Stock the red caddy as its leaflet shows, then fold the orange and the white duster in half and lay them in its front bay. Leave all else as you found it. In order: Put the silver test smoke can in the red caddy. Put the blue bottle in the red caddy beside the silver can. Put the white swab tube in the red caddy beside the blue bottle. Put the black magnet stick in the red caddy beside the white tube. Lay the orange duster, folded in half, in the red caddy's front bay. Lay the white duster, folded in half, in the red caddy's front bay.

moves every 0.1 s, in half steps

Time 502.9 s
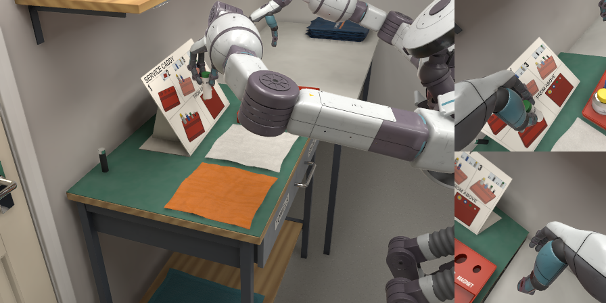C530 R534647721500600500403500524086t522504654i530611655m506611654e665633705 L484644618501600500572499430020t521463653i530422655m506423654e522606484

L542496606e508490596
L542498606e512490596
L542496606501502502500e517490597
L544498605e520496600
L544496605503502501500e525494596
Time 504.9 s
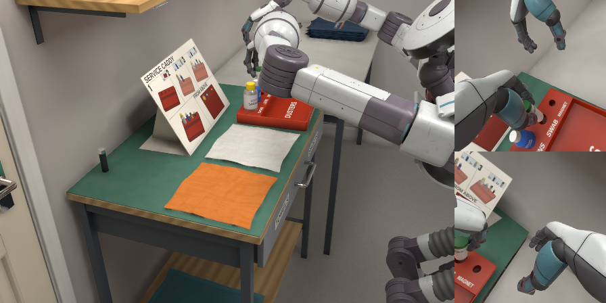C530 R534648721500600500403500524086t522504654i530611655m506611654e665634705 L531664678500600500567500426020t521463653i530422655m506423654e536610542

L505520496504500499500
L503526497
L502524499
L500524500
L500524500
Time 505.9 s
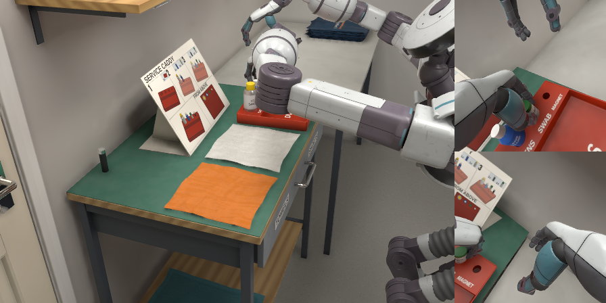C530 R534648721500600500403500524086t522504654i530611655m506611654e665633705 L531677677501600502567501426020t521463653i530422655m506423654e533621541

hold
L500506500500500500500
hold
R499500503 Lt502489497i499509497
R503500512 L500504500t501496499i500503499m500501499
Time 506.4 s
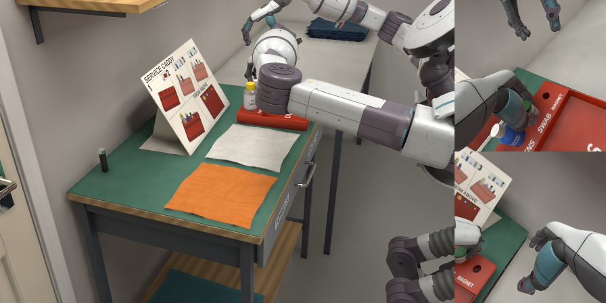C530 R534647721500600500403500524086t522504654i530611655m506611654e665633705 L532677677500600502567501426020t521463653i530422655m506423654e533621541

R507500523500502500500 L498502501t500501500i500499500m500499500
R510500530
R511500532500502500500 L500498500i500499500m500499500
R511502532500502500500 L500484500t500501500i500499500m500498500
R509502529500502500500 L499464498t500503500i500497500m500496500
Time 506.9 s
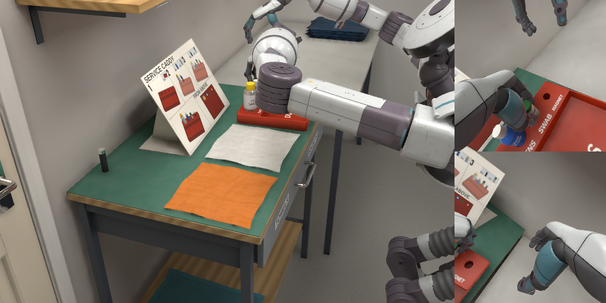C530 R536648729500600500403500526086t522504654i530611655m506611654e666634705 L531675677500600502567501426024t521465653i530420655m506421654e533621541

R505500519 L500438496t500507499i500492499m500493500
L499420487t500508499i500491499m500491500e502454488
Re500496500 L492414462500498500500t500506500e495448465
L486420437500494500500e484450442
L482426421500494500500
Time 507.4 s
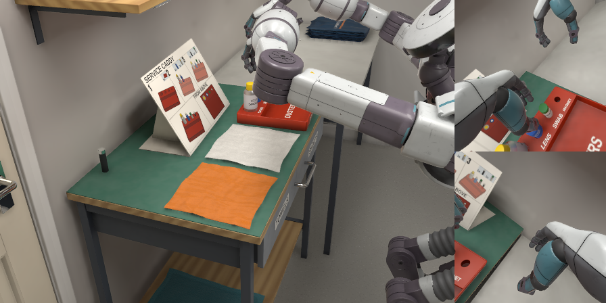C530 R537647731500600500403500526086t522504654i530611655m506611654e667633705 L530658670500600503569502427042t521474653i530411654m506411654e532610534

L481432413498494501500
L477436410498494501500t500499500
L475440409498492501500e484464420
L468448407498492501500e486466415
L461454406498494501500e487476417
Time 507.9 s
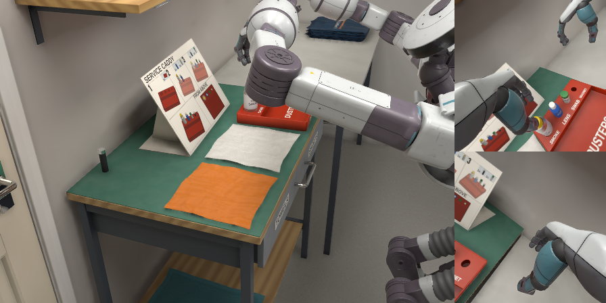C530 R537647731500600500403500526086t522504654i530611655m506611654e667633705 L522640645498600502573503432042t521473653i530410654m506411654e527601513

L451468403498494501500e485490413
L444478406498492501500e487496413
L438488408500492500500e490500414
L436494409500494500500e491508411
L433500408498494501500e493512417
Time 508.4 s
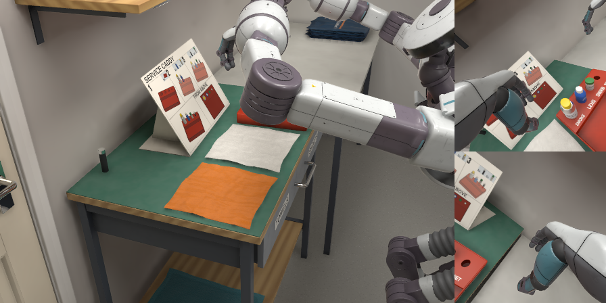C530 R537648731500600500403500526086t522504654i530611655m506611654e667633705 L507636620497600503577504437042t521473653i530410654m506411654e523601489

L432502411498492501500e496512420
L431504411500492500500e499514421
L429504414500494500500e501518420
L428506415500494500500e503518426
L425510418500492500500e504520434
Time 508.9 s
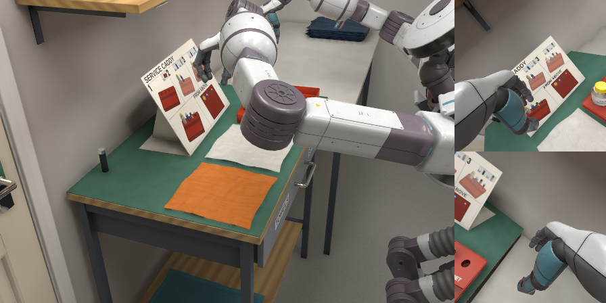C530 R537647730500600500403500526086t522504654i530611655m506611654e667633705 L488637597497600503581504442042t521473653i530410654m506411654e523605469

L420512422501492502500e505518442
L417516427501492502500e505524447
L413518433501492502500e504524455
L412524436501494502500e502522467
L408526442501494502500e502518473
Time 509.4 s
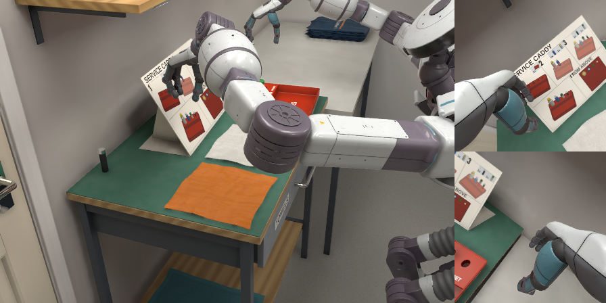C530 R537647730500600500403500526086t522504654i530611655m506611654e667633705 L466642579495600503585505447042t521473653i530410654m506411654e524611456

L406528447501492502500
L404532454501492502500
R500500500 L404536458501492502500
L402538465501492502500
L400540471499492503500e494520517
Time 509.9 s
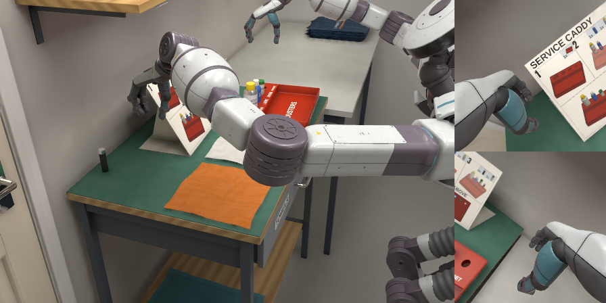C530 R537647730500600500403500526086t522504654i530611655m506611654e667633705 L443650569495600503588506453042t521473653i530410654m506411654e523618455

L400542475500494504500e489520528
L401542477501494504500e489522532
L399548478501492502500e487526544
L399540480501492504500e488518550
L406544479500494504500
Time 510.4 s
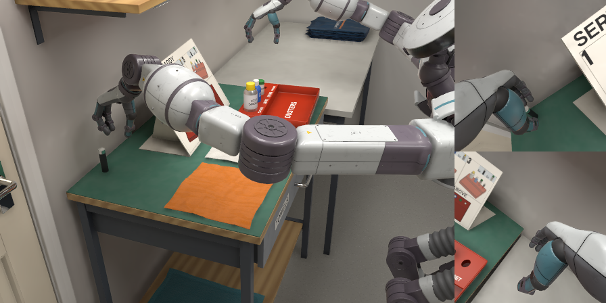C530 R537647730500600500403500526086t522504654i530611655m506611654e667633705 L417661563494600503591506458042t521473653i530410654m506411654e520623465

L412538483500494504500
L431530489501494504500
L454520492
L477508496
Lm499492501
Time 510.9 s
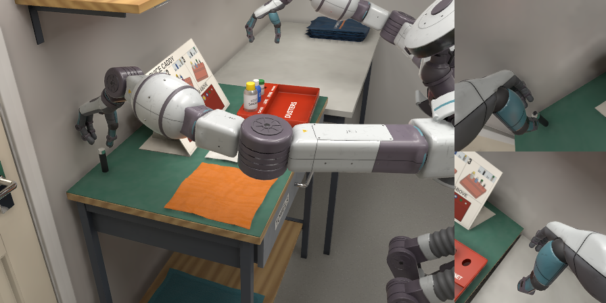C530 R538647730499600500403500526086t522504654i530611655m506611654e667633705 L402667560491600504591510461038t521473653i530410654m507419653e518628474

Lm499489501
Lm498487502
Lm498485502
Lm497484502
R494504500 Lm497483501
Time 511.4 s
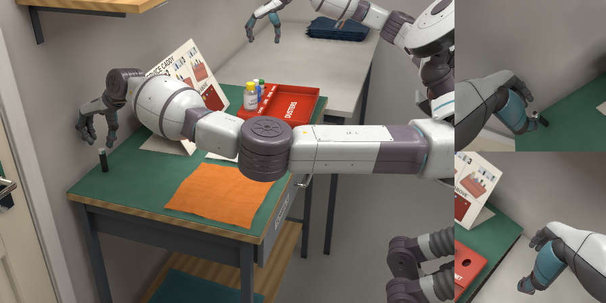C530 R538647730499600500403500526086t522504654i530611655m506611654e667633705 L402667560489599504591512460038t521473653i530410654m507417654e519628473

R489506500 Lm497482501
Lm497481501
Lm497481501
Lm497480501
Lm496480501
L484502498t500498500i500501500m498490501
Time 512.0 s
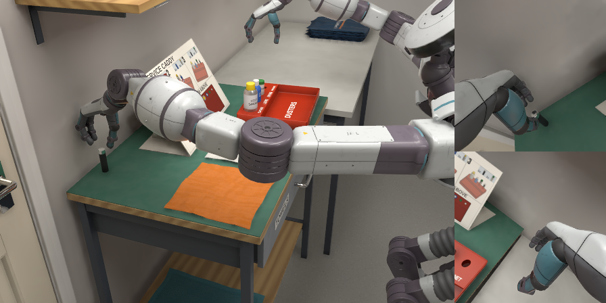C530 R537647730499600500403499526086t522504654i530611655m506611654e666633705 L403668560489599504591512460040t521473653i530410654m506414654e519629472

L485512500i499500500m499497500
L487526499t501495499i500502500m499500500
L489550500t501490498i500506499m500500499
L490564502t500500501i500502500m500496501e495518521
L493558505t500503501m500493502
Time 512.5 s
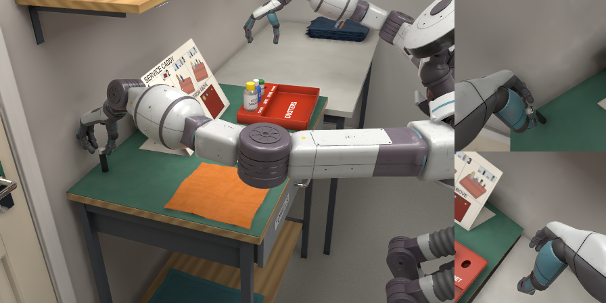C530 R536648730500600500403500526086t522504654i530611655m506611654e666633705 L402674559489599504591512461027t522466652i530415654m506421653e518631472

L495544504m499490502
L495528504t500502500m499489501
Lm500489501
Lm500489501
L493508505m500488501
Lt500497500m500497501
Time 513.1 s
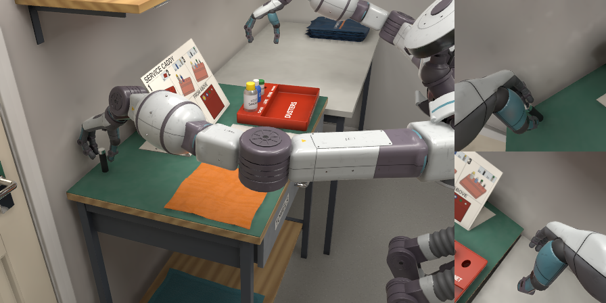C530 R537647730499600500403499526086t522504654i530611655m506611654e666633705 L402679559489599504592512462035t522470653i530413654m506416654e518634471

Lt500494500i500504501m500503501
Li500504500m500504500
Lt500495500i500505500m500505500
Lt500496500i500506500m500505500
Lt500496500m500504501
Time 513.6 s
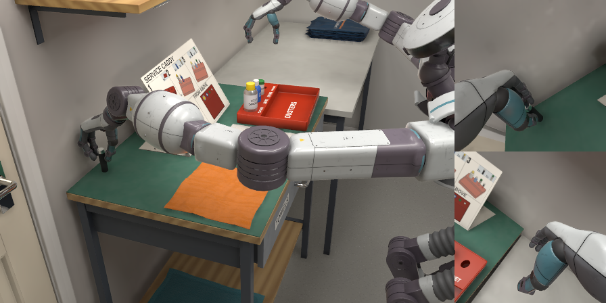C530 R536648730500600500403500526086t522504654i530611655m506611654e666633705 L401680559490599504592510462021t522463653i530419655m506424654e518634473

Lt500496500i500506500m500505500
Lt500496500i500506500m500504500
Lt499495500i500506500
Lt500497499i500502499
Lt501491497i500505498m500502499
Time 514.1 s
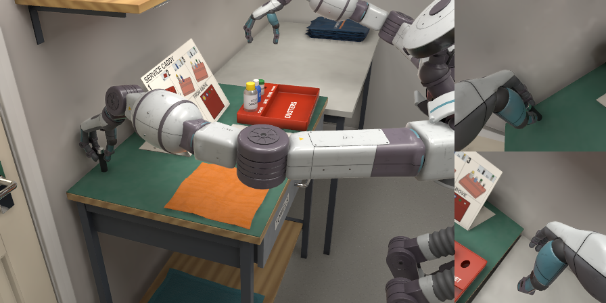C530 R536648730500600500403500526086t522504654i530611655m506611654e666633705 L401680560492600504592509461013t521460654i530425655m506429655e518633474

Lt502486496i500508497m500504498
L500498500t502486496i500509497
L500484500t502486496i499510497m500505498
L503466501i499511497
L519448505
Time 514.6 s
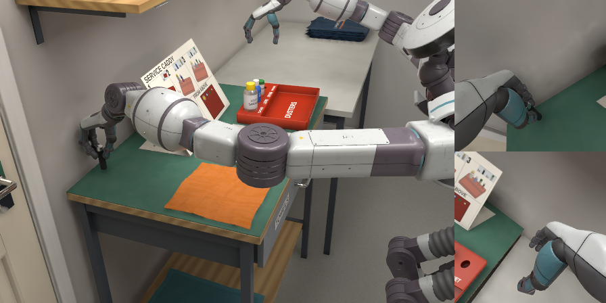C530 R536648730500600500403500526086t522504654i530611655m506611654e666633705 L401678560492600504592509461010t522458653i530425655m506430654e518632474

L540440508500502500500
L565442513500506500500e507466452
L585448518499506498500e512464444
L597454522499506498500
L599454523499508498500
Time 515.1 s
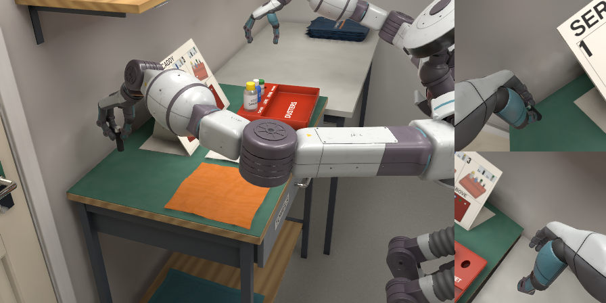C530 R536648730500600500403500526086t522504654i530611655m506611654e666633705 L419663564491600504590509458010t522459653i530425655m506431654e520624462

L599456521499508498500
L598454524501508497500e511476463
L598454526501508497500e512470470
L597456528499508498500e509474479
L596456537499508498500e507474491
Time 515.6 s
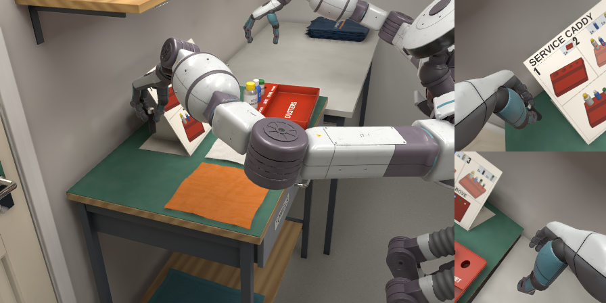C530 R536648730500600500403500526086t522504654i530611655m506611654e666633705 L442652569491600504587510452010t522459653i530425655m506431654e523618453

L592462543499508498500e504476500
L588462553499508498500e500472517
L585470563499508496500e497478529
L577472575501510497500e495476541
L570480584501510497500e492480555
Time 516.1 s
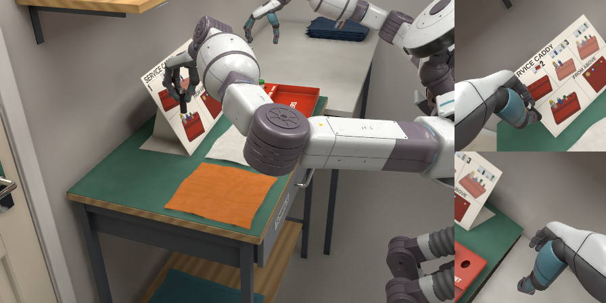C530 R536648730500600500403500526086t522504654i530611655m506611654e666633705 L467642584492600505583509445010t522459653i530425655m506431654e523612457

L561488590499508498500e491484564
L553492595500508500500e491484575
L542496602500508500500e492488583
L535500604500508500500e493494587
L529504607502508499500e496496592
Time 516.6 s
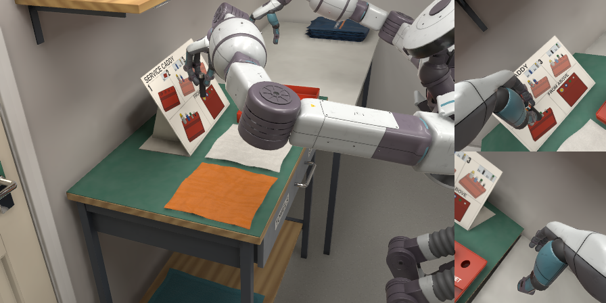C530 R536648730500600500403500526086t522504654i530611655m506611654e666633705 L480640609493600505579508439010t522459653i530425655m506431654e521608477

L523508607502508499500e500496592
L520510606500508500500m501503499
L520508606501508502500
L525510606501508502500
L529514605501506502500e515504593
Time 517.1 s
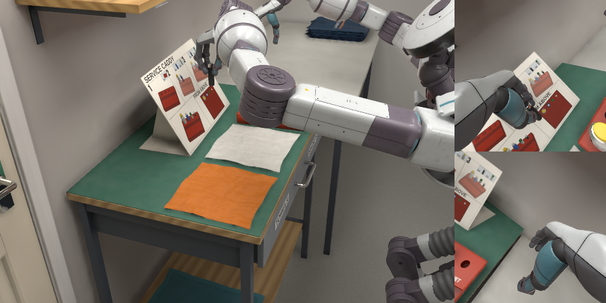C530 R536648730500600500403500526086t522504654i530611655m506611654e666633705 L485642634494600505575508434010t522459653i530425655m506430654e522609503

L532516603503506501500e519500591
L538518601503508501500
L546522596501508502500
L552524593501508502500e526510582
L561526588501508502500e527510573
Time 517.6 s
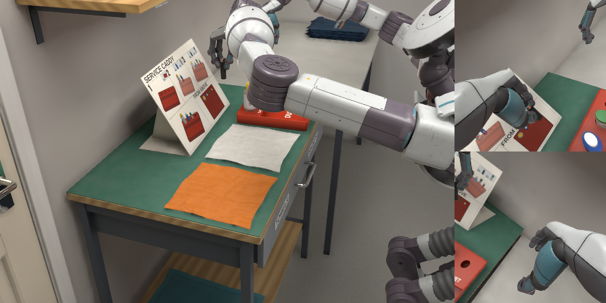C530 R536648730500600500403500526086t522504654i530611655m506611654e666633705 L497648663494600506570508429010t522459653i530425655m506430654e529611527

L567528581503508501500e525512570
L572532573502508499500e524514561
L576536567500508500500e527512556
L581538563501508502500
L587538556501508502500
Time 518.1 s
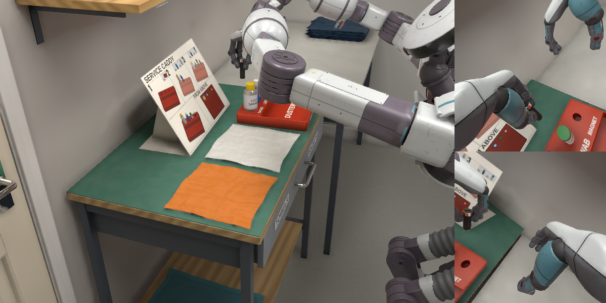C530 R536648730500600500403500526086t522504654i530611655m506611654e666633705 L516656682494600506564508424010t522459653i530425655m506430654e536614543

L587538545502508499500
L579534537502506499500e518510536
L560526528500504500500
L543518517500504500500
L520508507
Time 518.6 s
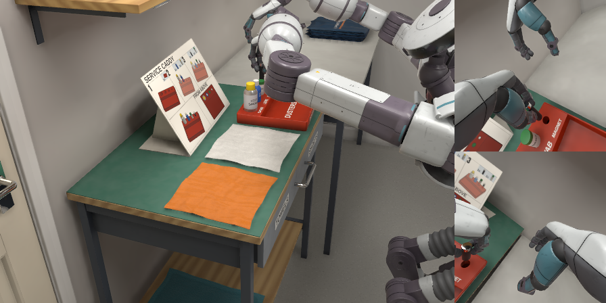C530 R536648730500600500403500526086t522504654i530611655m506611654e666633705 L535664691494600507561509421010t522459653i530425655m506430654e540617551

hold
L500500500
hold
L500502500
L503512501
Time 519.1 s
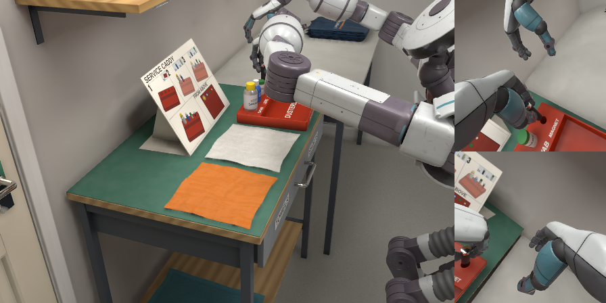C530 R536648730500600500403500526086t522504654i530611655m506611654e666633705 L535665692495600507560509421010t522459653i530425655m506430654e540617551

L504522500
L505528502
L503526501
L503524501
L500524500
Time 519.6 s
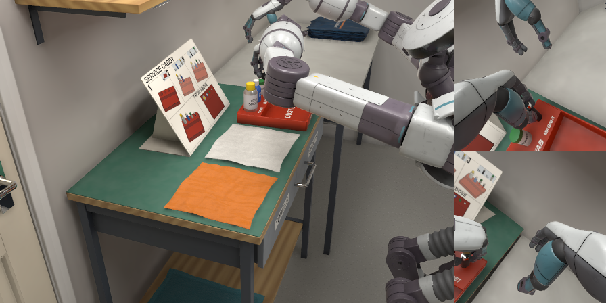C530 R536648730500600500403500526086t522504654i530611655m506611654e666633705 L536672692495600507560509421010t522459653i530425655m506430654e540621551

L500532500e499510503
L500538500e499514503
L500534500e499514503
L500524500
hold
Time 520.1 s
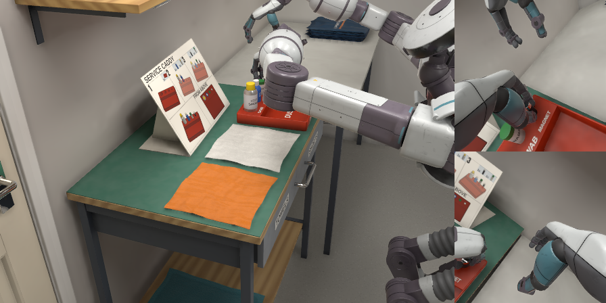C530 R536648730500600500403500526086t522504654i530611655m506611654e666633705 L536679692495600507560509421010t522459653i530425655m506430654e539624552

L500504500
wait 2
L500502500t501493498i500506498m500501499
L500500500t499500500i500501500m500501500
Lt500501500i500499500m500499500
L498498501
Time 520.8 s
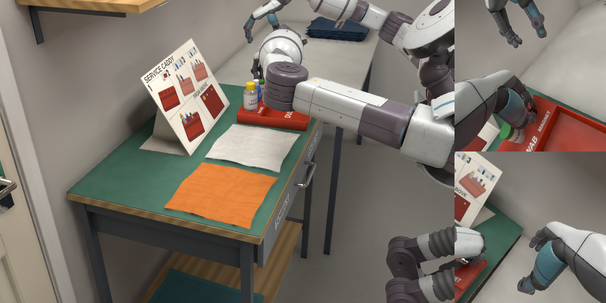C530 R536648730500600500403500526086t522504654i530611655m506611654e666633705 L536679692495600507560509421013t521460653i530424655m506430654e539625551

L498484501t500500499i500499500m500498500
R499500498 L500466500t500501500i500499500m500498500
R496500484 L500442494t500505500i500495500m500494500
R493500466 L498426484t500509500i500492499m500488500e497458488
R486500439 L487430456500498500500t500510500i500491499m500487500e483454462
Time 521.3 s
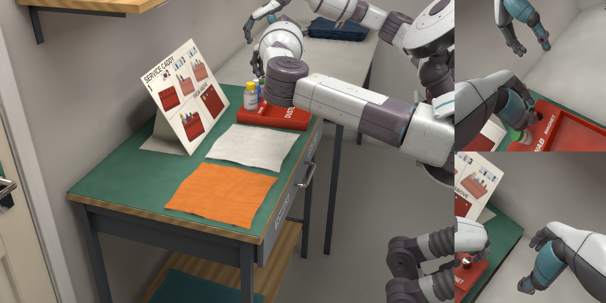C530 R535648727500600500403500526086t522504654i530611655m506611654e666633705 L536669690495600507560509421024t521465653i530419655m506423654e539619550

R481500415 L478446427500496500500t500510500i500491500m500487500e468462440
R477502399e485500500 L474460407497494499500t500510500i500490500m500489500e458470420
R475504394e482496498 L472464401497494499500t500511500i500490500m500489500e464476413
R477500393e478492498 L471462400499494498500t500511500i500489500m500489500e464474409
R479506392e471498498 L473470399497494497500t500511500i500489500m500489500e467482410
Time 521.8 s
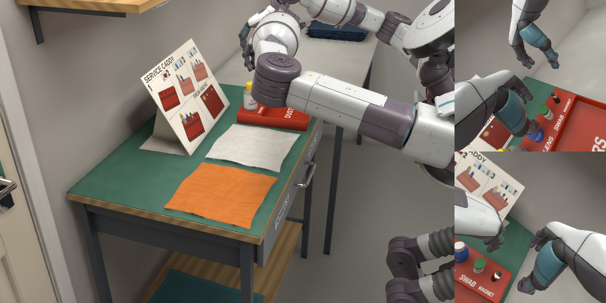C530 R530648705500600500403500526086t522504654i530611655m506611654e663633704 L530658671494600507563509423054t521480653i530405655m506405654e530611530

R477502393 L470470398497494497500t500511500i500489500m500489500e471480406
R475504394 L470474398497494497500t500512500i500489500m500489500
R477506393 L470478396497494499500t500508500
R477506393 L471482395497494499500t500503500e481494402
R477506393 L471486395497494497500e486492404
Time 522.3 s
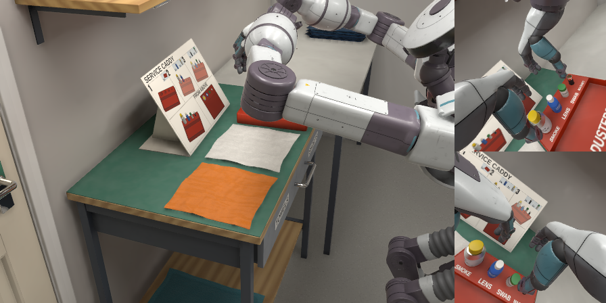C530 R524650674500600500403500526086t522504654i530611655m506611654e652633703 L522650642495600505568508427086t521496653i530389655m506389654e523608505

R477506393e442494489 L471490393497494497500e490496403
R477508393e439492488 L469494394497494497500e491500400
R478506395e438492484 L469498394497494499500e497502400
R481506402 L470504396497494499500e500506401
R484506416 L470508396499494498500e504508402
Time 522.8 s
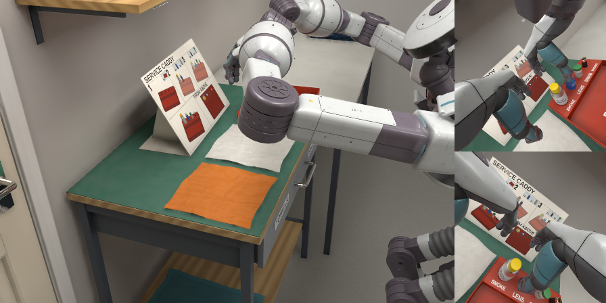C530 R518651649500600500403500526086t522504654i530611655m506611654e637632700 L515649617496600504571506430085t521495653i530389655m506389654e521608479

R486504437 L470508396499494496500
R491506450 L471510395497494497500
R489506444 L470512396497494499500e516514405
R485506429 L470510396497494499500e521512406
R481508409 L471512393497494499500e524518404
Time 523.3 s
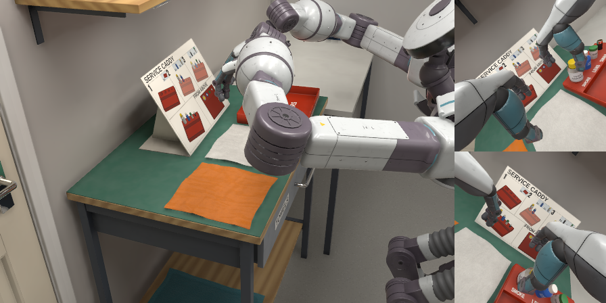C530 R515653630500600500403500526086t522504654i530611655m506611654e625631696 L506652587497600503576504435085t521495653i530389655m506389654e525612452

R480508396 L471510395499494498500e529516409
R481516391502498499500 L471516395497494499500e532518408
R479510392 L470512398497494499500e537516408
R481514393 L472518397497494499500e539522414
R481514393 L470516396499494498500e543524414
